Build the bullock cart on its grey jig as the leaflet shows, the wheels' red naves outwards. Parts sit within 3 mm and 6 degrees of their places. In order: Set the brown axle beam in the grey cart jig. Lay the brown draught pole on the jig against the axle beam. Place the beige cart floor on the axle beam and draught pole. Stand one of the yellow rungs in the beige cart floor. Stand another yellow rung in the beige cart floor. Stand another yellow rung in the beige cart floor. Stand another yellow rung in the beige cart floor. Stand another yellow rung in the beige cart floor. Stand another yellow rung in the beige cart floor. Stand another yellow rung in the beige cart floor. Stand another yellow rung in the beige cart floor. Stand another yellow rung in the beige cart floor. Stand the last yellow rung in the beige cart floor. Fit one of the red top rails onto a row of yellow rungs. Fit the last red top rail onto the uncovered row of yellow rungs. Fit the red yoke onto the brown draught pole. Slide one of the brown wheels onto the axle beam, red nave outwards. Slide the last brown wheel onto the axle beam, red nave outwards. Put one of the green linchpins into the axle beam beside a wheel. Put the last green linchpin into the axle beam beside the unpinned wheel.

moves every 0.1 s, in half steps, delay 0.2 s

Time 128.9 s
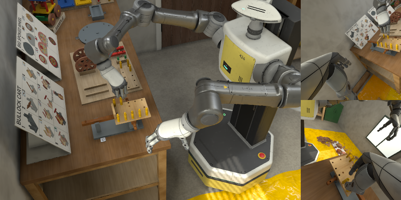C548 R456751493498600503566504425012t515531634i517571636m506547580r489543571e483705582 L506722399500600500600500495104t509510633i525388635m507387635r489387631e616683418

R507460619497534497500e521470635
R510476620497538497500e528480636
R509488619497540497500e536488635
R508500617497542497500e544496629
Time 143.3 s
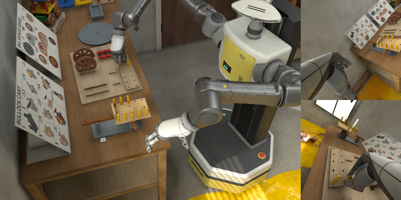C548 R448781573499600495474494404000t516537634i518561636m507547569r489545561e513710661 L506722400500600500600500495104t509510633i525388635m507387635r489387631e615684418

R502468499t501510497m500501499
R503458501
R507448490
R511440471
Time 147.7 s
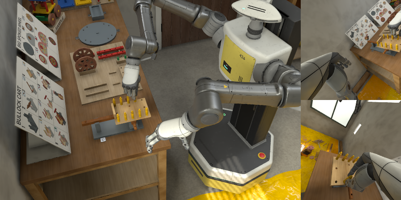C548 R471762493499600496474496404001t516537634i518561636m507548568r489546560e487697607 L506722400500600500600500495104t509510633i525388635m507387635r489387631e616683418

hold
Rt500500499i500501500
Rt500499500i500501500
Rt499495500i499505500m500500501r500500501
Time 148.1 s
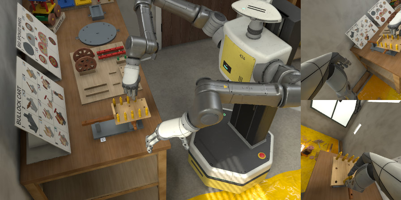C548 R471762493499600496474496404004t516536634i518562636m507548568r489546560e487697607 L506722400500600500600500495104t509510633i525388635m507387635r489387631e616684418

Rt499494500i499508499m500500502r500498505
Rm500499508r500499506
Rt500499500m500499505r500499506
Ri499501500m500497505r500499506
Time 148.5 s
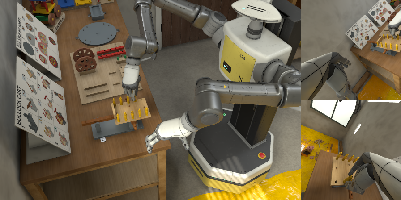C548 R471762493499600496474496404013t515530634i517570635m507547573r489545565e487697607 L506722400500600500600500495104t509510633i525388635m507387635r489387631e616683418

Rm499499504
R501492502r500499503
R501480502
R501464508m500501502r500500501
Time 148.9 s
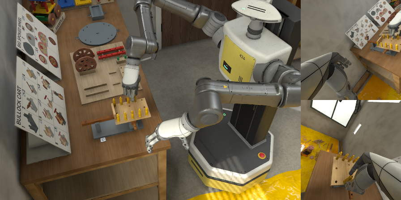C548 R471761493499600496474496404011t515531634i516571635m507546577r489544570e487697607 L506722400500600500600500495104t509510633i525388635m507387635r489387631e616683418

R499450518
R495442544m500501502e520476535
R490444577m500501502e527480565
R485456605e531496589
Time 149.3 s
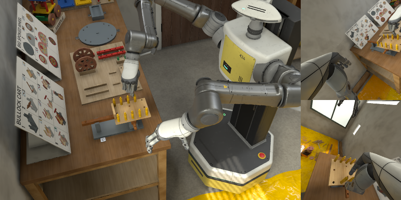C548 R471752497499600496474496404012t515531634i516571635m507547579r489544571e490693612 L506722399500600500600500495104t509510633i525388635m507387635r489387631e616684418

R480472623e534508601
R479488630e540516605
R480498632
R482508631
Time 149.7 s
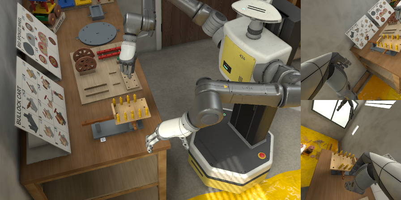C548 R467746521499600495474495404012t515531634i516571635m507547580r489544571e498694633 L506722400500600500600500495104t509510633i525388635m507387635r489387631e616684418

R480516632
R480526632500500500500
R481532629
R483544624
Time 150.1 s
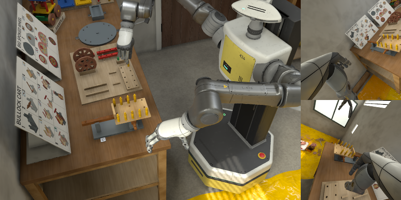C548 R462749548498600494474494404012t515531634i516570635m507547580r489544571e509701654 L506722400500600500600500495104t509510633i525388635m507387635r489387631e615684418

R483556615
R485568594
R492574565
R497576537
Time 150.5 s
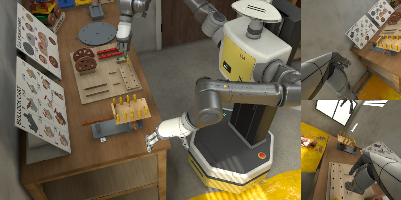C548 R459761572499600494474494404012t515531634i516570635m507547580r489544571e520707666 L506722400500600500600500495104t509510633i525388635m507387635r489387631e615684418

R499570513
R501558502
R502542499
R504528500
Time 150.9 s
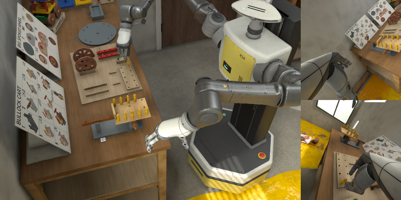C548 R458776576499600495474495404012t515531634i516570635m507547580r489544571e521709667 L506722400500600500600500495104t509510633i525388635m507387635r489387631e615684418

R504520500
R503512501
hold
hold
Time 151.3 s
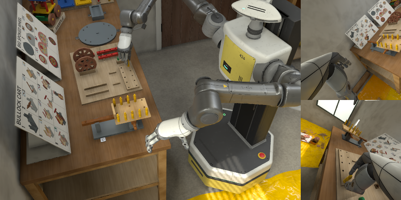C548 R458781577499600495474495404012t515531634i516570635m507547580r489544571e520710667 L506722400500600500600500495104t509510633i525388635m507387635r489387631e615684418

hold
hold
hold
R504496498
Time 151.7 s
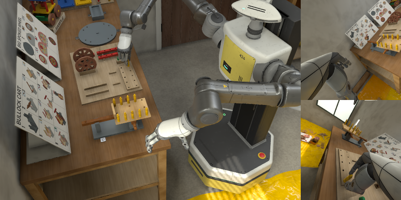C548 R458781577499600495474495404012t515531634i516570635m507547580r489544571e520710667 L506722400500600500600500495104t509510633i525388635m507387635r489387631e615684418

R503496497
hold
hold
hold
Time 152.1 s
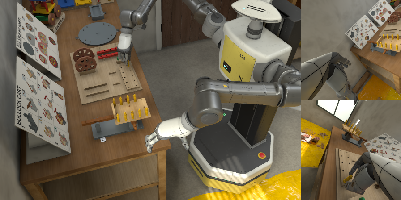C548 R458781576499600495474495404012t515531634i516570635m507547580r489544571e520710667 L506722400500600500600500495104t509510633i525388635m507387635r489387631e615684418

R503498501t500503500i500497500
Rt501505500i501495500
hold
R503498501t501504500i501495500
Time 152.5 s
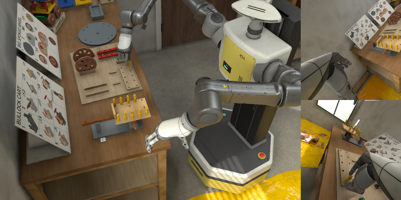C548 R458781576499600495474495404008t516533634i516568635m507547580r489544571e520710667 L506722400500600500600500495104t509510633i525388635m507387635r489387631e615684418

Rt501504500i500495500
Ri500495500
Rt500504500i500495500
Rt500503499i500496499m500500499
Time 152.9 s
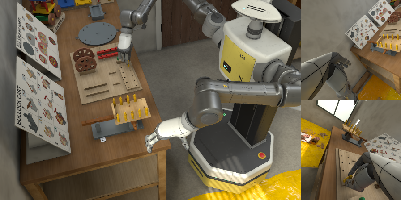C548 R458781576499600495474495404002t516537634i517563636m507547580r489544571e520710667 L506722400500600500600500495104t509510633i525388635m507387635r489387631e615684418

Rt500507498i501492497m500500497r500500497
Rt501510497i502490496m500500496
Rt501510497r500500497
Rt501512497i502490497m500500497r500500497
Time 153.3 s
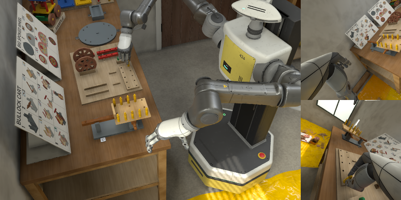C548 R458781576499600495474495404000t516538634i517561635m507547577r489544569e520710667 L506722400500600500600500495104t509510633i525388635m507387635r489387631e615684418

Rt501512497m500500497r500500497
Rt501511497m500500497r500500497
Rt501510496m500500497r500501497
Rt501510496m500500497r500501497
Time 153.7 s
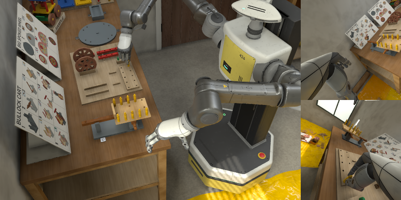C548 R458781576499600495474495404000t517539635i518562636m507548574r489544565e520710667 L506722400500600500600500495104t509510633i525388635m507387635r489387631e615684418

Rt501510497m500500497r500501497
hold
Rt501510497m500500497r500501498
R503492501
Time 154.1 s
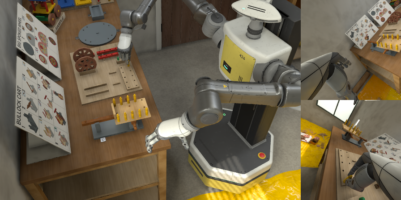C548 R458781576499600495474495404000t517538634i518561636m507548571r489545562e520710667 L506722400500600500600500495104t509510633i525388635m507387635r489387631e615684418

R503480501
R502468499
R502458499
R505450491
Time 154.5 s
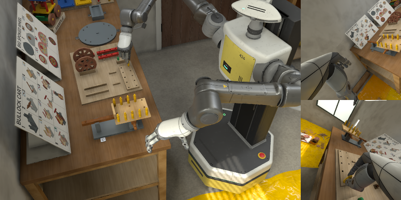C548 R458777576499600495474495404000t517538634i518561636m507548569r489546561e521709667 L506722400500600500600500495104t509510633i525388635m507387635r489387631e615684418

R509446476e493486490
R515444450
R521444420
R528450400
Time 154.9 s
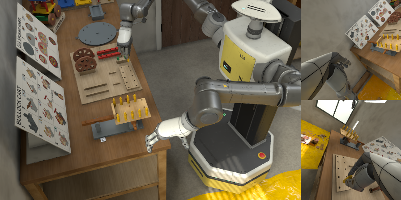C548 R459766571499600495474495404000t517538634i518561636m507548568r489546561e520707666 L506722400500600500600500495104t509510633i525388635m507387635r489387631e615684418

R531456388
R534462384e444472433
R535466382e442472425
R537470381e443472416
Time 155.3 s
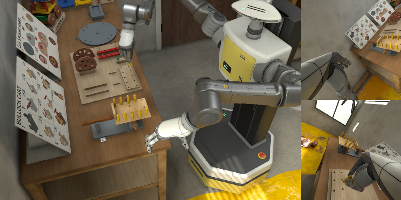C548 R465757549499600496474495404000t517538634i518561636m507548568r489546561e509702655 L506722400500600500600500495104t509510633i525388635m507387635r489387631e615684418

R535478382e447474410
R534480380e450474402
R534484380e454476396
R531488383e460480395
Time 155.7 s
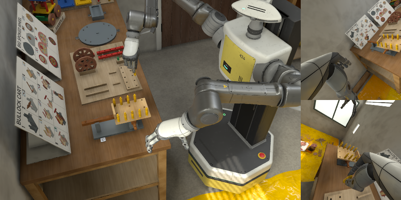C548 R472752523499600496474496404000t517538634i518561636m507548568r489546561e498696636 L506722400500600500600500495104t509510633i525388635m507387635r489387631e615684418

R530496390e465488397
R526506410e473496414
R519516439
R510522467
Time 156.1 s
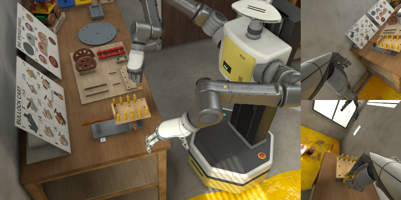C548 R478751500499600496474496404000t517538634i518561636m507548568r489546561e491692615 L506722399500600500600500495104t509510633i525388635m507387635r489387631e616684418

R502524490
R501520502
R502516504
R501510502
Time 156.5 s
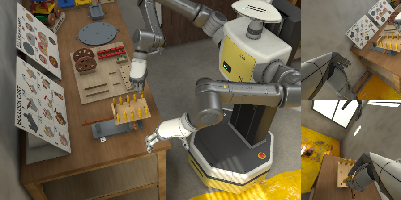C548 R479756495499600495474495404000t517538634i518561636m507548568r489546561e489694610 L506722400500600500600500495104t509510633i525388635m507387635r489387631e616684418

hold
hold
hold
hold
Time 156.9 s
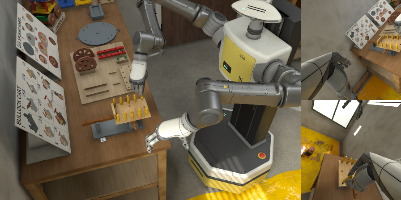C548 R479758495499600495474495404000t517538634i518561636m507548568r489546561e488695610 L506722400500600500600500495104t509510633i525388635m507387635r489387631e616684418

hold
R500500504
hold
hold
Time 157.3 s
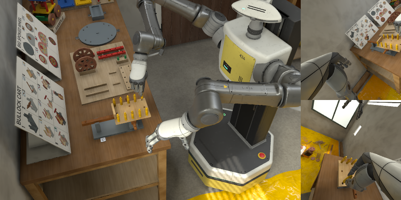C548 R479758495499600495474495404000t517538634i518561636m507548568r489546561e488695611 L506722400500600500600500495104t509510633i525388635m507387635r489387631e616684418

hold
R501500502
R501504502
R501510502
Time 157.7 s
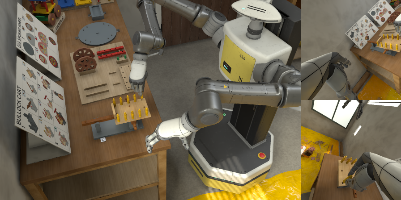C548 R479758495499600495474495404000t517538634i518561636m507548568r489546561e488695611 L506722400500600500600500495104t509510633i525388635m507387635r489387631e616684418

R501514502
R501514502
R501512502
hold
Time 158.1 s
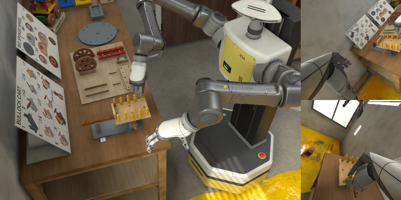C548 R479761495499600495474495404000t517538634i518561636m507548568r489546561e488697611 L506722400500600500600500495104t509510633i525388635m507387635r489387631e616684418

R503502501
hold
hold
Rt502508498i501492497m500501499r500501500
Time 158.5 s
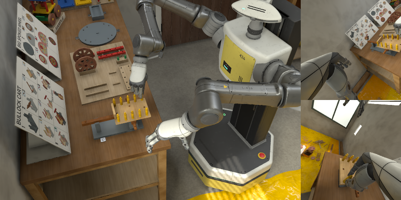C548 R479762495499600495474495404000t517538634i518561636m507548568r489546561e487698611 L506722400500600500600500495104t509510633i525388635m507387635r489387631e616684418

Rt500503499i500497499m500501500r500501500
Rt500499500i500501500m500499500r500499500
Rm500499501r500499500
Rt500499500i500501500
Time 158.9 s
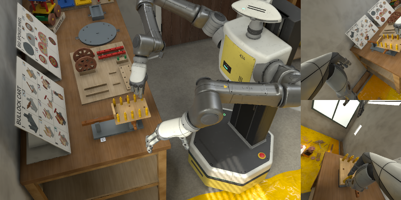C548 R479762495499600495474495404002t516537634i518562636m507548568r489546561e487698610 L506722400500600500600500495104t509510633i525388635m507387635r489387631e616684418

Rt500499500i500501500
Rt500497500i500503500
Rt499494500i499507500m500500502r500499503
Rt499493500i499508500m500499505r500499506
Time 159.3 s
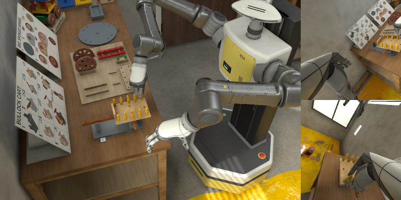C548 R479762495499600495474495404005t516535634i518565636m507548569r489545561e487698610 L506722400500600500600500495104t509510633i525388635m507387635r489387631e616684418

Rt500496500m500500504r500498508
Rm500500508r500499506
Rr500499504
R501496502m500500505r500500503
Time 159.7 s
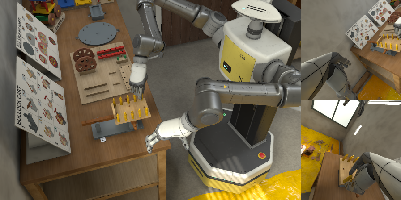C548 R479762495499600495474495404014t515530634i517572636m507547576r489543569e487698610 L506722400500600500600500495104t509510633i525388635m507387635r489387631e616684418

R501486502
R502472504m499500501
R499452512500498500500
R491440524500496500500m500500501e519472522
